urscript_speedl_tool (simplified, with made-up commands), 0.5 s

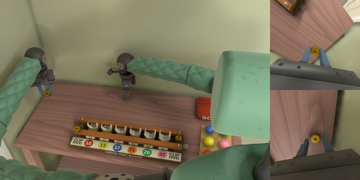R -55 993 1067, 0 100 0, 1 0 100, 44. L -426 880 950, 0 100 0, -96 0 -29, 28. Base. Camera 1022, -1 67 74, 100 1 0

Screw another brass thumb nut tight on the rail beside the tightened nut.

right: speedl(in_tool([-0.001, 0.000, 0.020, 0.00, 0.00, 0.00]), a=5)
right: rq_move(153)
left: speedl(in_tool([0.000, 0.000, 0.000, 0.00, 0.00, 0.00]), a=5)
left: rq_move(210)
set_base([0.000, 0.000, 0.000])
